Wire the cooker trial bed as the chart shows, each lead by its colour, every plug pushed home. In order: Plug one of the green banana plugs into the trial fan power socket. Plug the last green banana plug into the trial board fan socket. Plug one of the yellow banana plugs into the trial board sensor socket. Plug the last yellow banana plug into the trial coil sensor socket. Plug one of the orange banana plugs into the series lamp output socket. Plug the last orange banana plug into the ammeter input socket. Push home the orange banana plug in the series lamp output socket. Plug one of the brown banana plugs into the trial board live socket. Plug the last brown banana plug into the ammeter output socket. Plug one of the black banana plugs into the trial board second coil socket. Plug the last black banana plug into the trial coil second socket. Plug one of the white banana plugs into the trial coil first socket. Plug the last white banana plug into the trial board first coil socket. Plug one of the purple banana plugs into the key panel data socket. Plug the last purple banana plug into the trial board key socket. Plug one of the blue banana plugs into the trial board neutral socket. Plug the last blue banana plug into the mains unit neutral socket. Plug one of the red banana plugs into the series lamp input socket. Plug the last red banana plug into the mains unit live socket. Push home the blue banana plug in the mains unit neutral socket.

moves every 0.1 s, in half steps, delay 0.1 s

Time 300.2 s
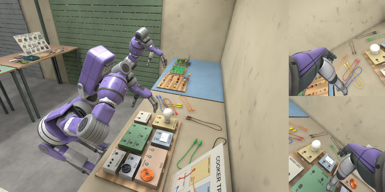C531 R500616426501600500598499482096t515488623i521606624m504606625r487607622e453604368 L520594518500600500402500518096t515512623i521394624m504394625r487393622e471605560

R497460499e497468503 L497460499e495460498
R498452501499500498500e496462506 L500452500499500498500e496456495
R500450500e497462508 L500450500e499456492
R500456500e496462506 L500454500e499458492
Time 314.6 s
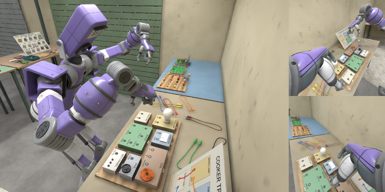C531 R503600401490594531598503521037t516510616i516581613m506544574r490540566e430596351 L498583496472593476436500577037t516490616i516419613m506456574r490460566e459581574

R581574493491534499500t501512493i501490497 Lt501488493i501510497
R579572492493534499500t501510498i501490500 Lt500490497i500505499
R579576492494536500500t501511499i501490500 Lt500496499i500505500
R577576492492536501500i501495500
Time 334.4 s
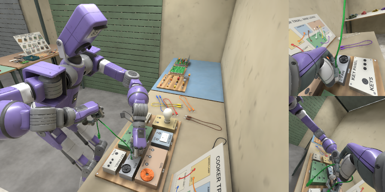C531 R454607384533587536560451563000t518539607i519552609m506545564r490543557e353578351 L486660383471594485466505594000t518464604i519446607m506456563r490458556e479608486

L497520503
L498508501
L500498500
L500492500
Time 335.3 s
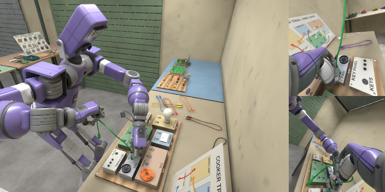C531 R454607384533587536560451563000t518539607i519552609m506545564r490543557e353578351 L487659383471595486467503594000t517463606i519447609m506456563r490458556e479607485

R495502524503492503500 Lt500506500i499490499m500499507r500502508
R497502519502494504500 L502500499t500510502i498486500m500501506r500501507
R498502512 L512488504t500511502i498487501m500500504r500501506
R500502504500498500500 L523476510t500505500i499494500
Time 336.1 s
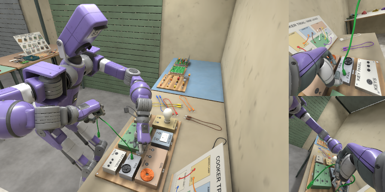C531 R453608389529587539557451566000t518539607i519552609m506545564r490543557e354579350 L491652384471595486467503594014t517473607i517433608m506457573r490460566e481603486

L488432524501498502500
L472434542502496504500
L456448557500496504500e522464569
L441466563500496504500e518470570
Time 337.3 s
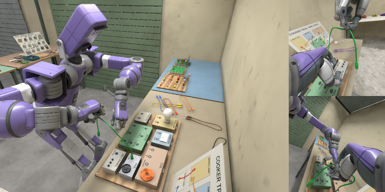C531 R453608389529587539557451566000t518539607i519552609m506545564r490543557e354578350 L462635402466593484460501592014t517473606i517433608m506457574r490460566e487591505

hold
hold
L486502493504500505500
L471504486506500510500
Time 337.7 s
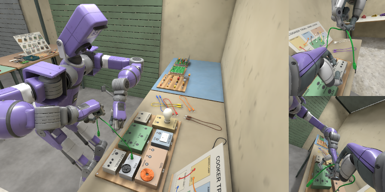C531 R453608389529587539557451566000t518539607i519552609m506545564r490543557e354579350 L460635401464592486460499592014t517473606i517433608m506457574r490460566e487591504

L462504481507500512500
L460502482506500510500
L461500484506500509500
L464498485
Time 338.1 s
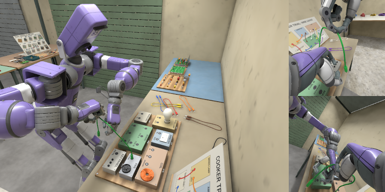C531 R453608389529587539558451566000t518539607i519552609m506545564r490543557e354578350 L453636398458590490460492591014t517473606i517433608m506457574r490460566e486592499

L468498485
L476498488
L486500493
L495500498
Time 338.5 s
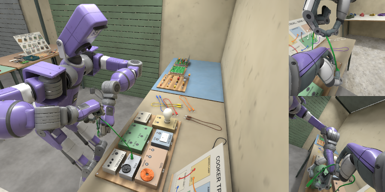C531 R453608389529587539558451566000t518539607i519552609m506545564r490543557e354578350 L446635395457590490460491591014t517473606i517433608m506457574r490460566e485592493

hold
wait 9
Lt500495500i500505500
L503502501
Li500505500
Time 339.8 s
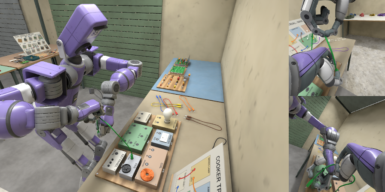C531 R453608389529587539557451566000t518539607i519552609m506545564r490543557e354579350 L446635395457590490460491591012t517472607i517434608m506457574r490460566e485592493

Li501505500
Lt500499500i501505500
Lt500498500i501505500
Lt500497500i500505500
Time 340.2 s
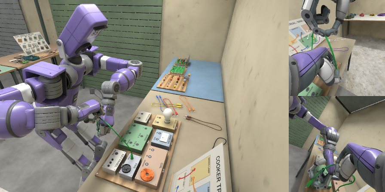C531 R453608389529587539557451566000t518539607i519552609m506545564r490543557e354579350 L446636395457590490460491591004t517468607i519441608m506457574r490460566e485592493

Lt500497500i500505500
Lt500497500i500505500
Lt500497500i500504500
Lt500501499i500501499
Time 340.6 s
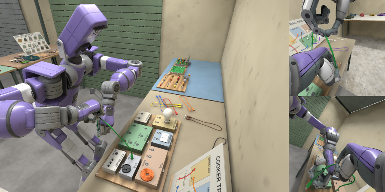C531 R453608389529587539557451566000t518539607i519552609m506545564r490543557e354579350 L446636395457590490460491591000t517465607i519446608m506457574r490460566e485592493

Lt501496498i501505497m500499499r500500499
Lt501492496i502508495m500500497r500500497
Lt501490495i502510494
Lt501490495m500500497r500500497
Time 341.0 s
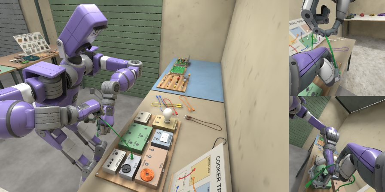C531 R453608389529587539557451566000t518539607i519552609m506545564r490543557e354579350 L446636395457590490460491591000t518464606i520447608m507457572r490460564e485592493

Li501510494m500500497r500500497
Lm500500497
Lm500500497r500500497
Lt501489494i502511493m500500497r500500497
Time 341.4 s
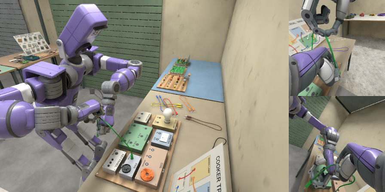C531 R453608389529587539557451566000t518539607i519552609m506545564r490543557e354579350 L446636395457590490460491591000t517464607i519447609m507457568r490460561e485592493

hold
Rt500502498i500499497m500500502r500499502 Lm500500497r500499498
Rt500494501i499508499m500499503r500499505
Rt499489500i498514499m500499506r500499505
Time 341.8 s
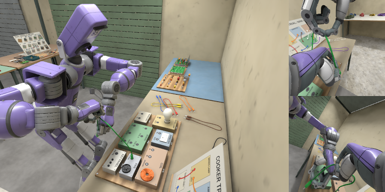C531 R453608389529587539557451566000t518539606i519553608m506545565r490542558e354579350 L446636395457590490460491591000t517464607i520447609m507457565r490459558e485592493

Rt499488501i498514500m500499508r500499506 Lm500499498r500499499
Ri499508500r500499505
Rm500500505r500499504
Li501511493m500499500r499499499
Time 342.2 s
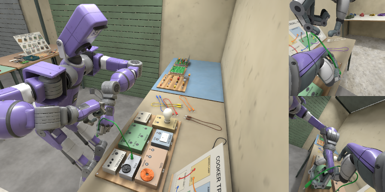C531 R453608389529587539558451566013t517527607i517566607m506544572r490541564e354579350 L446636395457590490460491591000t517464607i520447609m507456563r490458557e485592493

R499498498t501500499
R494482491
R487466484500502500500 L503500501
R486468471494506502500 L520500511499504498500
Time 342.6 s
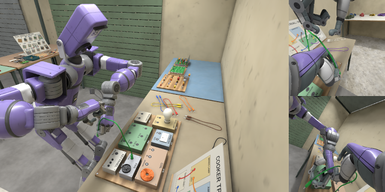C531 R452605388530587539558451566013t517527606i517567607m506544575r490540566e353578351 L446636395457590490460491591000t517464607i519447609m507455563r489457556e485592493

R489484457490512506500 L541502522498508494500e508492531
R493510445487518510500 L562506531498510490500
R498532436483520511500 L573508537497512486500
R501540439484516509500 L578514542497514486500
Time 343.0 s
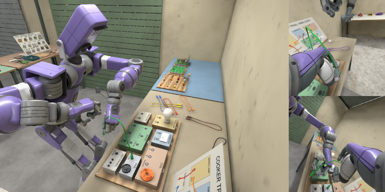C531 R450603379529591531565458563013t518527606i517567607m506544575r490540566e350576353 L455636399460591491464493593000t517464607i519447609m507455563r489457556e486592499

R504540446488514507500 L575522545497514486500
R505536459490510506500 L564528541497510488500
R503528471491508506500 L546532533497508493500
R502516484 L525540520498504496500
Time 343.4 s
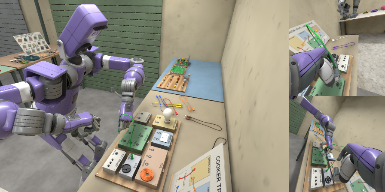C531 R450612367526595519574468560013t518527606i517567607m506544575r490540566e350574353 L471641408468595492473499596000t517464607i519447609m507455563r489457556e487594511

L509550507e497520503
L502548499
L499540498
L500522500
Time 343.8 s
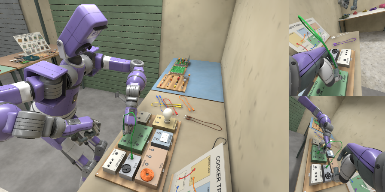C531 R451614365525595517575470559013t518527606i517567607m506544575r490540566e350574353 L474650411470595492475500597000t517464607i519447609m507455563r489457556e487599513

hold
hold
L500500500
hold
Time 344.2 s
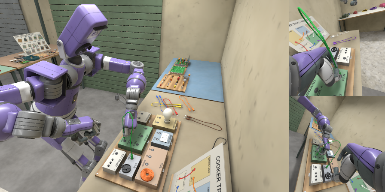C531 R451614365525595517575470559013t518527606i517567607m506544575r490540566e350574353 L474653411470595492474500597000t517464607i519447609m507455563r489457556e486601513

hold
L500500500497500497500
L501502502494500496500
L500504504493500494500
L499502503493500494500
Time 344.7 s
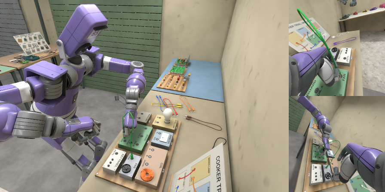C531 R451614365525595517575470559013t518527606i517567607m506544575r490540566e350574353 L474654411473595488474504597000t517464607i519447609m507455563r489457556e486602515

L500504500
L500508500499500498500
L500510500
L500508500
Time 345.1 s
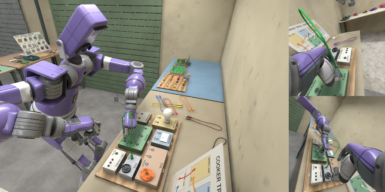C531 R451614365525595517575470559013t518527606i517567607m506544575r490540566e350574353 L474655411474596487475506597000t517464607i519447609m507455563r489457556e486603515

L500506500
L500506500
hold
hold
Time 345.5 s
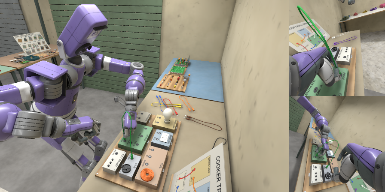C531 R451614365525595517575470559013t518527606i517567607m506544575r490540566e350574353 L474656411474596487475506597000t517464607i519447609m507455563r489457556e486604515

Lt501491495i502510494
Lt501494497i501507496
Lt501495497i501506496
hold
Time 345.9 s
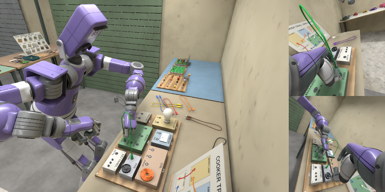C531 R451614365525595517575470559013t518527606i517567607m506544575r490540566e350574353 L474656411474596487475506597000t517464607i519448609m507455563r489457556e486604515

L500502500
L500508500
L500516500
L498522501t501493497i501507496
L497522503t501492497
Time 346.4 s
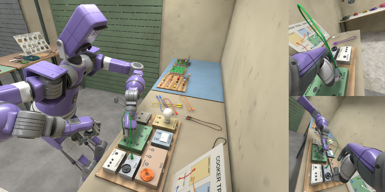C531 R451614365525595517575470559013t518527606i517567607m506544575r490540566e350574353 L474658411475596487475507597000t517465606i519448608m507455563r489457556e485604515

L497526503t501491497i502509495
L495530504t501491496i502510494
L495530504t501490496i502511494
L494534507t501489496i502512494
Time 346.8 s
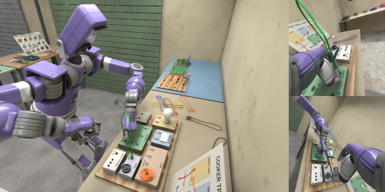C531 R450614365525595517575470559013t518527606i517567607m506544575r490540566e350574353 L474660411475596486475507596000t517464605i519447608m507455563r489457556e485606515

L492534507
Li501512494
hold
L493530505
L494518502
